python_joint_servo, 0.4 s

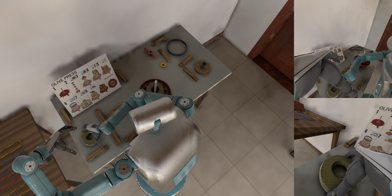R joints 85 -16 -92 78 28 -68 104, 482 259 757, -3 42 -91, 99 13 2, 96, tips 16 -21 117, 21 111 121, 4 111 122. L joints 119 81 -52 95 145 -99 25, 363 324 1165, -41 -58 -71, -82 57 0, 96, tips 15 12 123, 21 -106 124, 4 -106 125. Torso joints 148. Base. Camera -36 246 2107, 30 -31 -90, -70 -71 1
right.servo_j([1.480, -0.281, -1.611, 1.365, 0.494, -1.193, 1.816])
right.gripper.move(0.096)
right.move_thumb(0.016, -0.021, 0.117)
right.move_index(0.021, 0.111, 0.121)
right.move_middle(0.004, 0.111, 0.122)
left.servo_j([2.074, 1.415, -0.903, 1.657, 2.533, -1.730, 0.429])
left.gripper.move(0.096)
left.move_thumb(0.015, 0.012, 0.123)
left.move_index(0.021, -0.106, 0.124)
left.move_middle(0.004, -0.106, 0.125)
torso.move(0.148)
base.move(0.000, 0.000, 0.000)

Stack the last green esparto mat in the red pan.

right.servo_j([1.538, -0.280, -1.534, 1.418, 0.552, -1.273, 1.780])
right.move_thumb(0.015, -0.010, 0.121)
right.move_index(0.021, 0.099, 0.125)
right.move_middle(0.004, 0.104, 0.124)
